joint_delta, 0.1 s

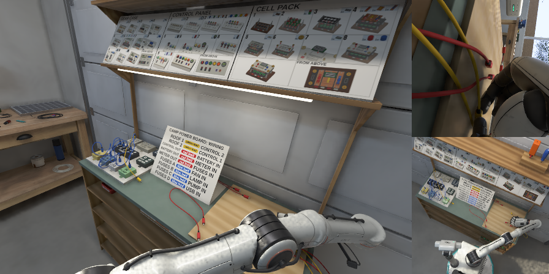R joints 38 74 38 -76 -147 41, 671 -223 16, 51 63 -59, -78 63 -1, 0, tips 23 50 154, 26 78 156, 9 62 102, -14 57 91, -30 56 82. Torso joints 489. Base. Camera 15 -239 662, 78 48 -40, 55 -84 6

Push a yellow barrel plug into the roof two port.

R500502499501498502500t503513495i502488494m500500496r500500496l501501496 B500500500
